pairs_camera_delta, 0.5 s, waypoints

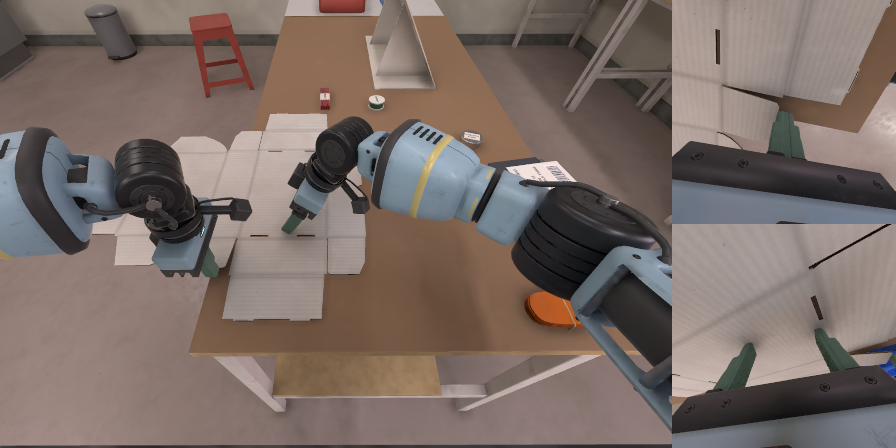R -81 -26 617, -46 45 77, -26 76 -60, 79. L -214 77 515, 1 62 78, 0 78 -62, 0. Base. Head 0 52. Camera 485, 0 -62 -78

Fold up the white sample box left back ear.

R: position x=-1 y=+6 z=+7 rotation rx=-0.3 ry=+0.5 rz=-0.6 grip=+1 | L: position x=-1 y=-72 z=-5 rotation rx=+0.3 ry=-0.1 rz=+0.6 grip=+1 | base forward=+0 left=+0 turn_left=+0.0 | head pan=-0.1 tilt=+0.1
